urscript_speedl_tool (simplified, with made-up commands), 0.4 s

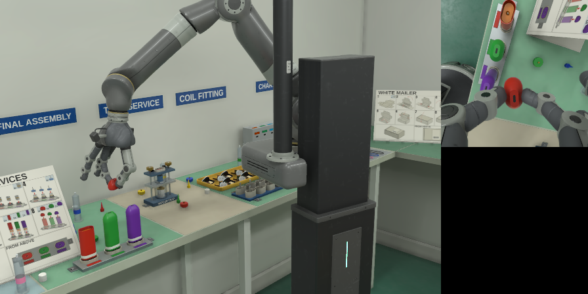R -329 424 1328, -13 99 -7, -84 -7 54, 17, tips 0 -22 175, 30 94 176, 0 18 177, -30 100 174. Base. Camera 1434, -1 24 97, 100 3 0

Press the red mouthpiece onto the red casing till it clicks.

speedl(in_tool([0.205, -0.032, 0.091, -0.04, -0.04, 0.51]), a=5)
rq_move(251)
set_thumb([0.000, 0.000, 0.000])
set_index([0.000, 0.000, 0.000])
set_middle([0.000, 0.000, 0.000])
set_ring([0.000, 0.000, 0.000])
set_base([0.000, 0.000, 0.000])
